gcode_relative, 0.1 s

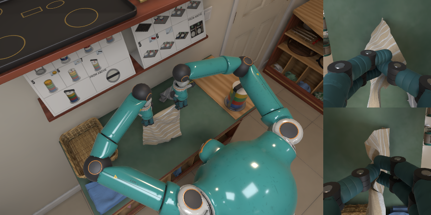R 427 -12 303, 4 -1 -100, -100 -1 -4, 0, tips 0 -5 144, 12 4 145, -12 4 147. L 430 170 304, 5 0 -100, 100 1 5, 0, tips 0 8 142, 12 9 142, -12 -1 145. Base. Camera -31 357 1148, 48 -29 -83, -55 -84 -3

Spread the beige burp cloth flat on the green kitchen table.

T1 G91 G1 X12.1 Y1.5 Z2.9 A-0.1 B-1.2 C0.1 S0.0
T2 G91 G1 X11.1 Y3.2 Z2.9 A0.0 B-1.2 C0.5 S0.3
